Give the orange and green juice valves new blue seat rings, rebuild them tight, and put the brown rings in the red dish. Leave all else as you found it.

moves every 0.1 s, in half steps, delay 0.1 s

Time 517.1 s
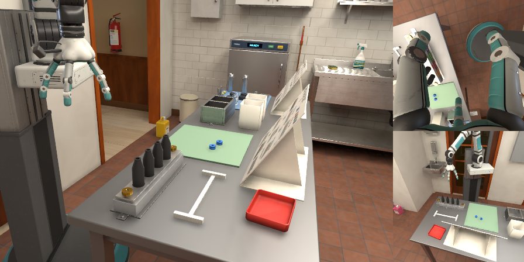C521 R421555450500600500495500600158t500410647i585472647m553573647r447573647l415472647e376437522

hold
B502497495
B508490483
R501500497 B515480467
B521471452
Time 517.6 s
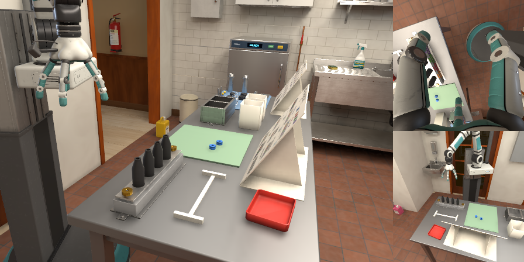C521 R419554446500600500499500600158t500410647i585472647m553573647r447573647l415472647e377437520

B526465440
B528461434
B529459432
B527461435
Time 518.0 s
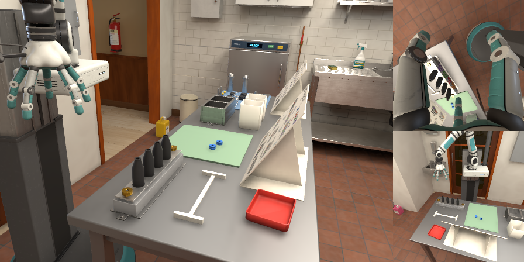C521 R412555414500600500519500598158t500410647i585472647m553573647r447573647l415472647e385437495

B524466442
B519473454
B513483470
B506493486
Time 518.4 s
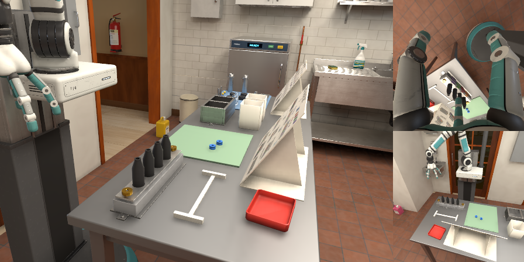C521 R403555395500600500532500595158t500410647i585472647m553573647r447573647l415472647e388437481

hold
hold
hold
hold
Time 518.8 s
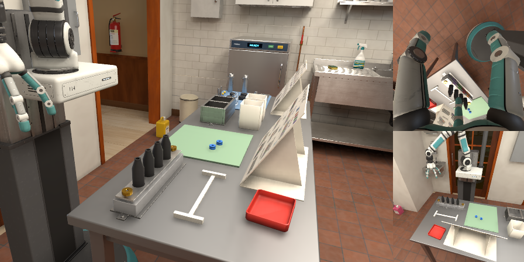C521 R402555395500600500534500594158t500410647i585472647m553573647r447573647l415472647e388437479

hold
hold
hold
hold
Ri504499498l496499498
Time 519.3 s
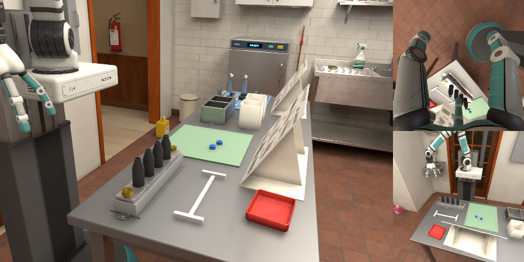C521 R402555395500600500533500594158t500410647i585472647m553573647r447573647l415472647e388437479

Ri512496494l488496494
Ri513496493l487496493
Ri517494490l483494490
Ri513496491l487496491
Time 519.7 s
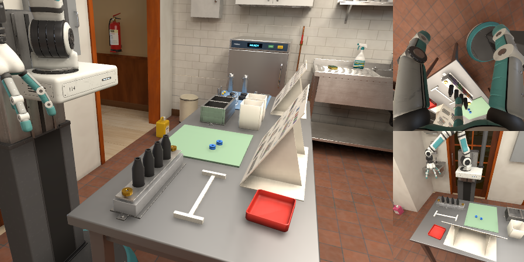C521 R402555395500600500533500594158t500410647i599468640m553573647r447573647l401468640e388437479

Ri512496491l488496491
Ri509497493l491497493
hold
R501500502t500501500m499499500r501499500
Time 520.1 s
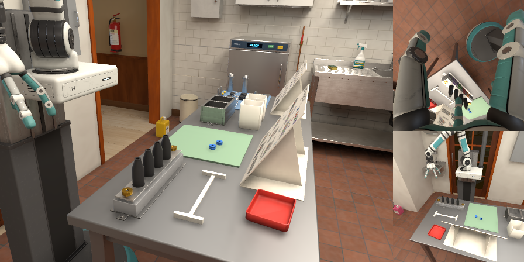C521 R402555395500600500533500594158t500410647i612464630m553573647r447573647l388464630e388437479

R510502508500508500500t500505500m497496500r503496500
R520504518500516500500t500508500m495494500r505494500
R535506528500526500500t500510500m494492500r506492500
R546508538500534500500t500510500m494492500r506492500
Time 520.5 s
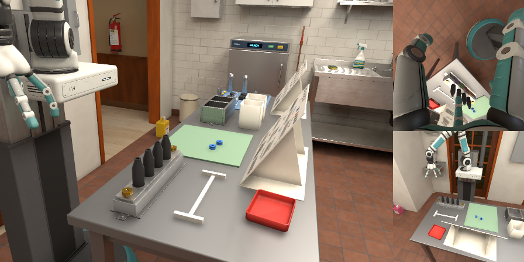C521 R405556397500600500541500591150t500417647i612464630m549567647r451567647l388464630e388437480

R550510542500538500500t500508500m494491500r506491500
R550510542500538500500t500506500m494491500r506491500
R550510542500538500500t500505500m494491500r506491500
R550512542501538497500t500506500m494491500r506491500
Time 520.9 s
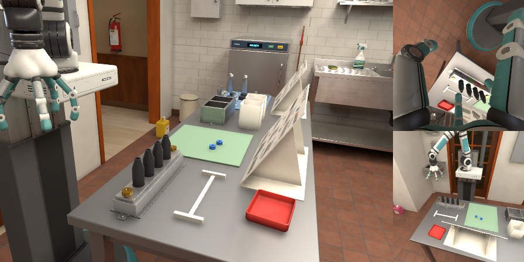C521 R416558406499600500565501576126t500427647i612464630m541557647r459557647l388464630e389436484

R549510541501538497500t500507500m494491500r506491500
R549510541500538500500t500508500m493491500r507491500
R550510542500538500500t500508500m493491500r507491500
R550512542502538499500t500508500m493491500r507491500
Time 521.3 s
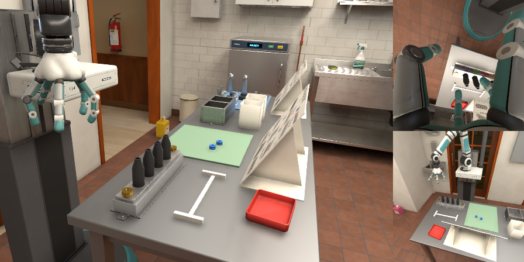C521 R428561415499600500584501554103t500436647i612464630m534546647r466546647l388464630e391436486

R549510541501538497500t500508500m493491500r507491500
R549510541501538497500t500508500m493490500r507490500
R549510541502538499500t500509500m493490500r507490500
R549512541500538500500t500510500m493490500r507490500
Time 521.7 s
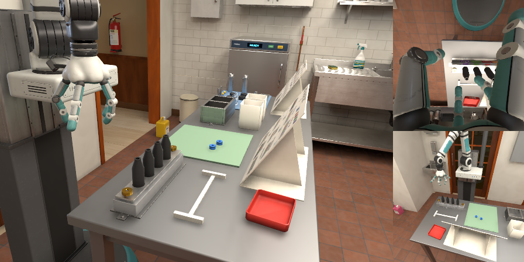C521 R440563425500600500597500524075t500447647i612463630m524534647r476534647l388464630e393436488

R549512541500538500500t500511500m493490500r507490500
R549510541501538497500t500511500m495494500r505494500
R549510541501538497500t500511499m496495499r504495499
R549510541502536499500t500511499m497496499r503496499
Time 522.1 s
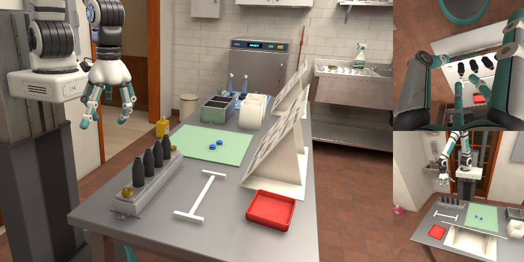C521 R450566433500600500600500499053t500459647i612463630m518525647r482525647l388464630e396436488

R548510539502536499500t500511500
R546510538499536498500t500503499m498497499r502497499
R533508529499528498500t500515493i499501501m491487493r509487493l501501501
R521504520502518499500t500502500i501500499m500500501r500500501l499500499
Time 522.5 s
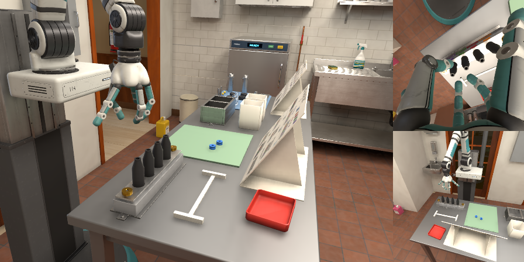C521 R460568442500600499596500472039t500470646i612464630m515521646r485521646l388464630e400437487

R510500508t500504499i501500499m499498499r501498499l499500499
Rt500513494i499500500m494491495r506491495l501500500
Rt500498502i503499497m503504502r497504502l497499497
Rm504506503r496506503
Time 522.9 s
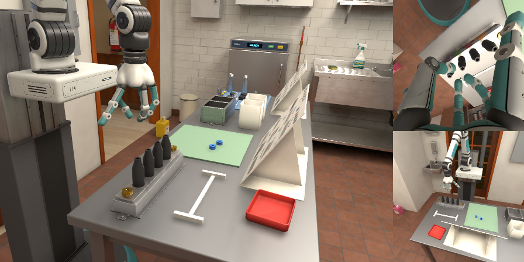C521 R462569443500600500595500467018t500482641i608465633m510513642r490513642l392465633e402437487

Ri506498494l496499496
Ri504499496l496499496
R497500499500502500500
hold
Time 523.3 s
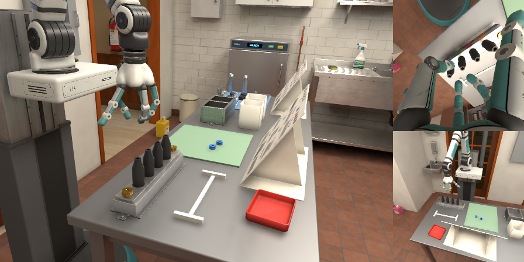C521 R462569443500600500594500467037t500473647i610464631m515521646r485521646l391465632e402437487

R498498501i504499496
hold
hold
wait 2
R496498498
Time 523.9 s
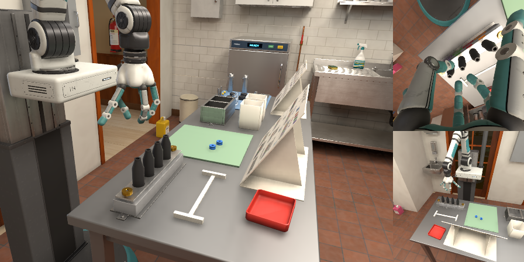C521 R462569444500600500594500467038t500473647i611464631m516521646r484521646l390465632e402437487

hold
hold
hold
R496502486495500499500
R492508467488500500500
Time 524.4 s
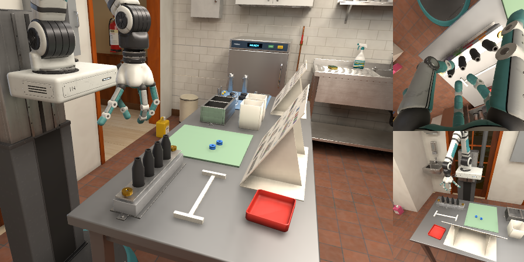C521 R462569443500600500594500467038t500473647i611464631m516521646r484521646l390465632e401437487

R487514443479500501500
R485520419472500500500
R482524406466500501500
R483524403464500502500
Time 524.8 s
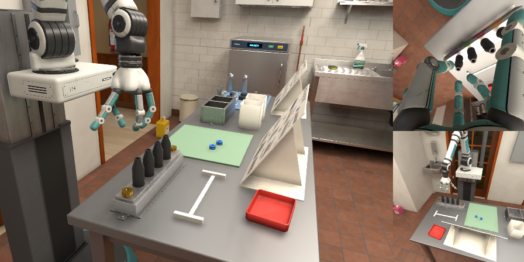C521 R460572431500599486594495467038t500473647i611464631m516522646r484522646l390465632e403438484

R484522414466500501500
R485520427468500500500
R486518436469500499500
R488516444469500499500
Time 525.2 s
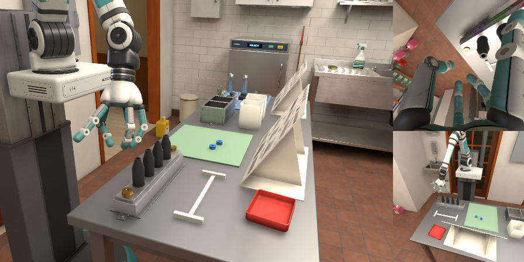C521 R457577410499592461594488469038t500473647i611464631m515522646r484522646l390465632e410441477

R488516449470500501500
R490514452470500501500
R491514457468500500500
R491516450474500499500
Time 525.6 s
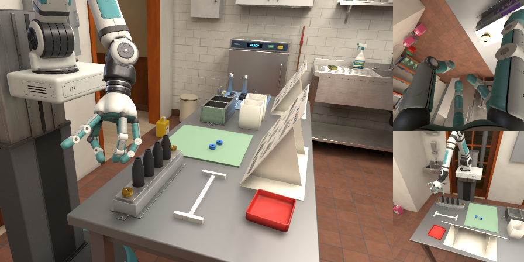C521 R455580400498583445595483472038t500473647i611464631m516522646r484522646l390465632e414444473

R490522436486500499500
R487528434493500500500
R488530449
R493528472
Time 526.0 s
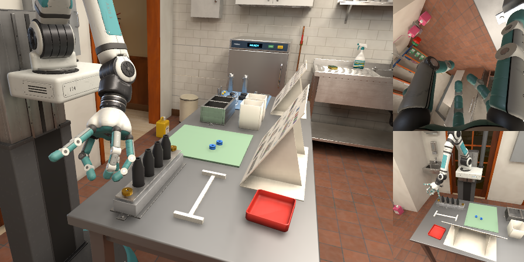C521 R453586385499576435595480475038t500473647i611464631m515522646r484522646l390465632e420451462

R497526490
R497518499
R497508502
hold
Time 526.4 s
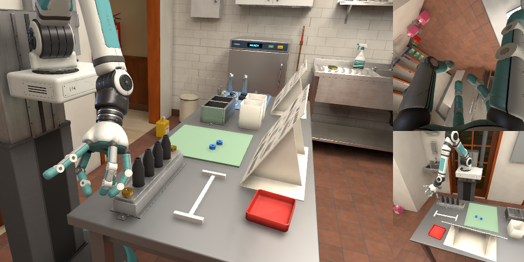C521 R453591383499575434595479475038t500473647i611464631m516522646r484522646l390465632e422453459

hold
hold
hold
R506498494
R516498488
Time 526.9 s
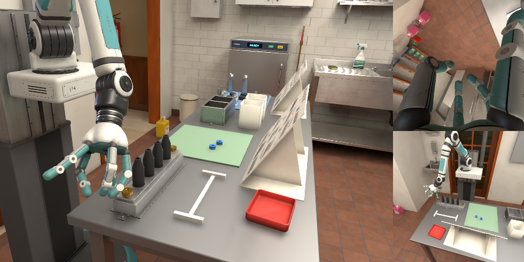C521 R453591383499575434595479475038t500473647i611464631m516522646r484522646l390465632e422454459

R540498497
R561498513
R566498526i501499499
R557500534i506502496
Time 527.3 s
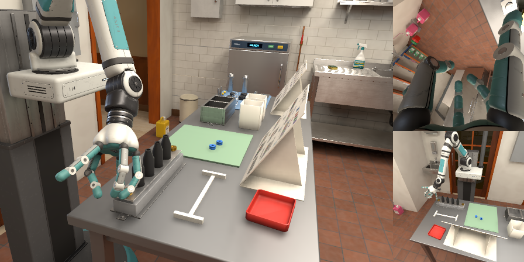C521 R460591382498575434595480475038t500473647i606462635m516522646r484522646l390465632e426456459

R526500533i509500493
R493496520i504499496
R457498502
R433500488
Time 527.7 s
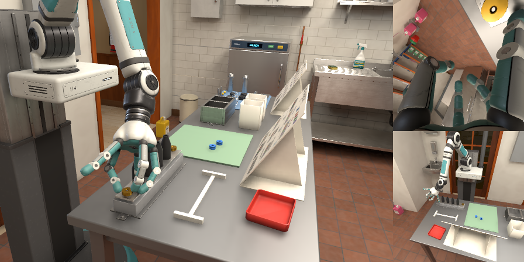C521 R466591388499575434595480475038t500473647i612464630m516522646r484522646l390465632e428455462

R430498476
R434498467i497494501
R463498464i493495506
R501502474i495497504
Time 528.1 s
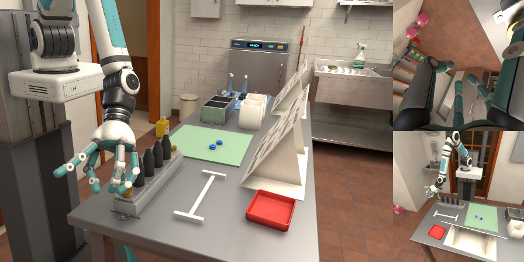C521 R455591385499576435594479473038t500473647i618464624m516522646r484522646l390465632e422453460

R540500497i501498499
R564498514i501499499
R566498526i501501499
R557498534i507501495
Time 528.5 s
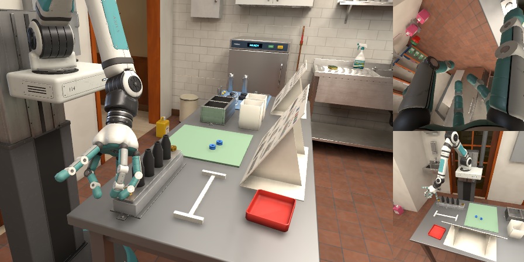C521 R462591383499575434595480475038t500473647i604462636m516522646r484522646l390465632e427456460

R526498533i511501491
R493496520i505500496
R457498502i501501499
R435500487
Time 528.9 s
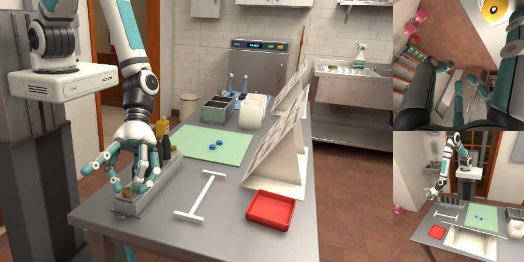C521 R467591388499575434595480475038t500473647i613464629m516522646r484522646l390465632e429456462

R430500476
R437498468i495496504
R468496465i494498506
R504500479i495500505
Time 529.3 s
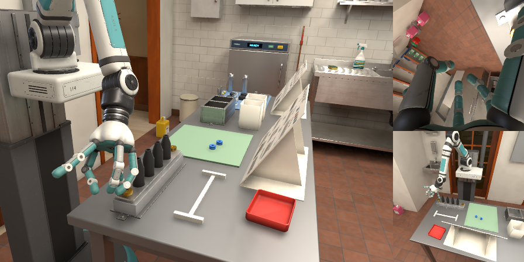C521 R454591384499576435594479474038t500473647i616463626m516522646r484522646l390465632e422453459

R540498497i497501503
R562498515
R566498526i501500499
R559500533i505502496
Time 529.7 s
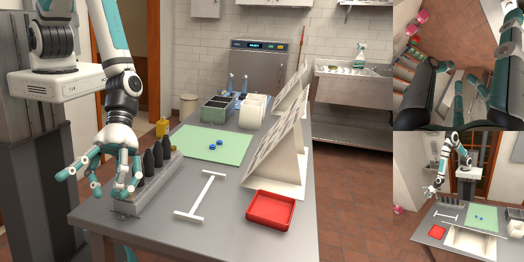C521 R460591382499575434595480475038t500473647i605461634m516522646r484522646l390465632e425455459

R526500533i510501493
R492496521i505500496
R455498503
R435500487i502499498
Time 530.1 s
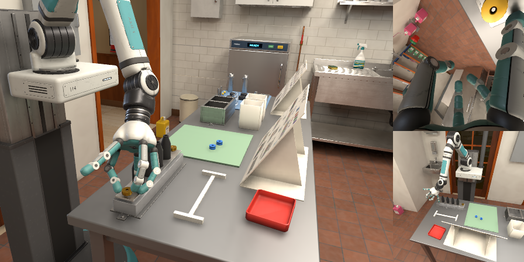C521 R467591388499575434595480475038t500473647i611464631m516522646r484522646l390465632e429456462

R430498476i501498499
R437498468i496497503
R466498466i494498505
R503500477i494499505
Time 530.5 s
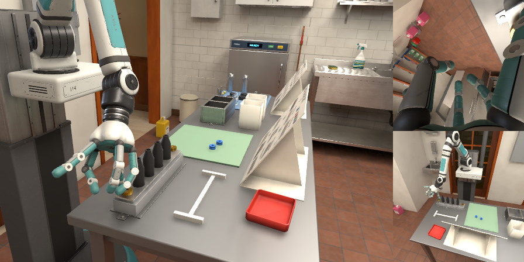C521 R453591383499576435594479474038t500473647i616464626m516522646r484522646l390465632e422454458

R540498497i497499502
R562498515
R566498526i499502501
R559500533i507502496
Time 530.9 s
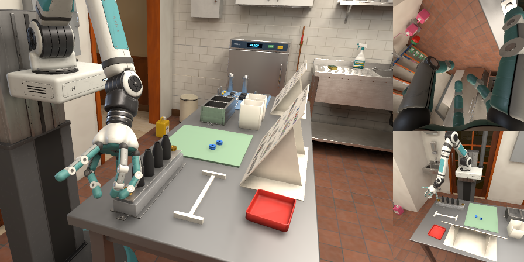C521 R462591383499575434595480476038t500473647i602461636m516522646r484522646l390465632e427456460

R528500532i512501492
R493498520
R455498503i501501499
R433498488
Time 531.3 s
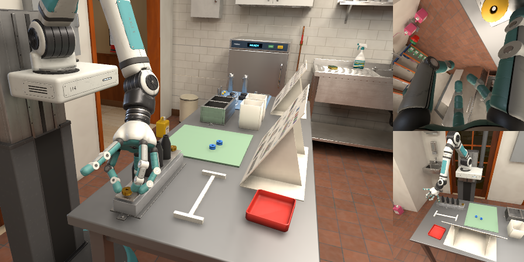C521 R466591388499575434595480475038t500473647i614464628m516522646r484522646l390465632e427455462

R430498476i500499500
R438498469i495498505
R469498467i491499508
R504500479i494500505
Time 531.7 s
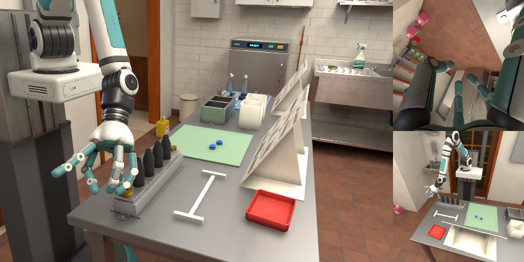C521 R453591383499576435594479474038t500473647i616463626m516522646r484522646l390465632e422454458

R540498497i499499501
R562498515i504499496
R566498526i504499496
R556500532i505501496
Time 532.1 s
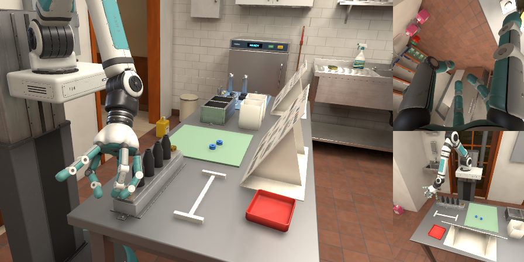C521 R461591382499575434595480475038t500473647i606463635m516522646r484522646l390465632e426456459

R525498531i508500494
R492496521i504499496
R455498503
R435500487i504499496l496498496
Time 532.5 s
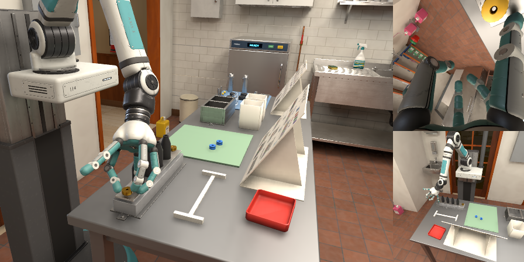C521 R467591388499575434595480475038t500473647i609465633m516522646r484522646l390465632e429456462

R429500474i505496495
R433500470i499491499l497499497
R454500469i493486504l500500499
R489498469i490490508
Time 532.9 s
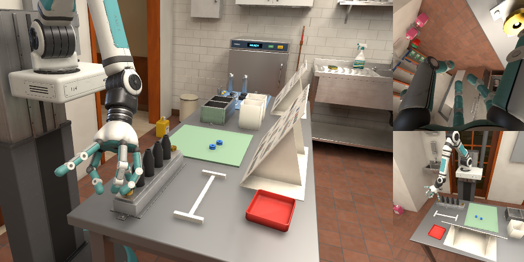C521 R456591386499577436593477471038t500473647i626471617m516522646r484522646l387463629e423453460

R538502489i491494506l499500498
R567500512i498498502l498499498
R568498525i501501500l498499498
R557498534i503504498
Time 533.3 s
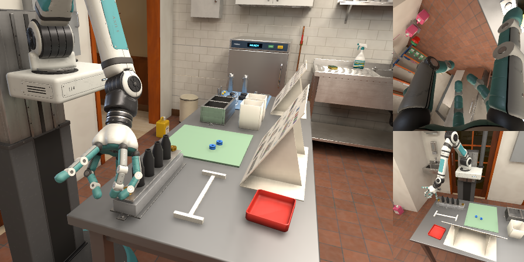C521 R460591382499575434595480475038t500473647i605458634m516522646r484522646l391465632e425456459

R526498533i507502495l496499496
R493496520i505501496
R457498502i508499493
R433500488
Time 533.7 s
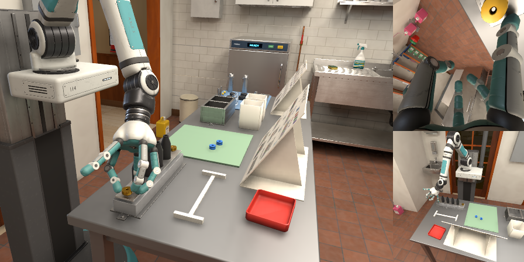C521 R467591388499575434595480475038t500473647i607465635m516522646r484522646l390464632e429456462

R427498475i502497497
R432500471i496492502
R454498474i489493509
R484500484i493497506
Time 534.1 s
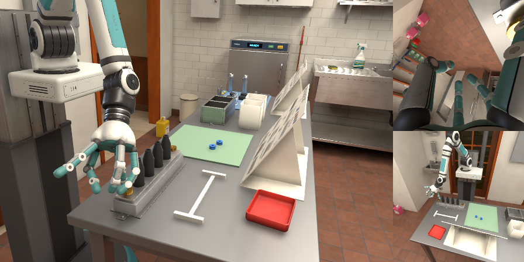C521 R453591384499576435594478473038t500473647i615464627m516522646r484522646l390464632e421453459

Ri499499500
Ri502500498
hold
Ri503500498
